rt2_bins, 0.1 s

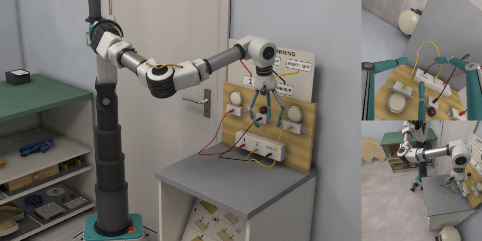R 626 -486 262, 17 13 -98, -64 77 -1, 69, tips 0 -42 200, 35 20 200, -35 20 200. Base. Camera 101 -2185 927, 10 93 -35, 99 -11 0

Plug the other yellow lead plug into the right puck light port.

1 128 128 128 128 128 128 153 128 128 128 128 128 128 128 128 128 128 128 128
